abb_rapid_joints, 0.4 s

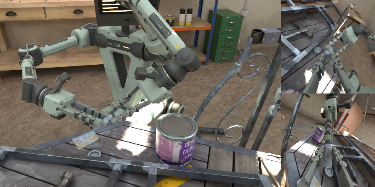R joints 88 7 -86 68 -21 44 -92, 553 286 97, -23 96 -17, 92 27 29, 26. L joints 145 -7 122 106 78 94 -86, 528 329 121, 47 -60 -64, -30 -80 52, 18. Torso joints 155. Camera 909 682 505, -70 -49 -52, -58 82 0
T_ROB_R: MoveAbsJ [87.9,7.0,-85.6,68.5,-21.3,43.7,-91.8], vmax, fine, tool0;
T_ROB_R: g_MoveTo 26.1;
T_ROB_L: MoveAbsJ [144.8,-7.2,122.3,105.9,78.2,94.1,-85.7], vmax, fine, tool0;
T_ROB_L: g_MoveTo 17.9;
Set_torso [154.5];

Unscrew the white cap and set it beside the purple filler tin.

T_ROB_R: MoveAbsJ [85.5,10.0,-84.4,76.0,-23.6,33.9,-95.1], vmax, fine, tool0;
T_ROB_R: g_MoveTo 0.4;
T_ROB_L: MoveAbsJ [143.4,-8.0,120.7,105.7,79.6,96.2,-37.2], vmax, fine, tool0;
T_ROB_L: g_MoveTo 0.0;
Set_torso [153.2];
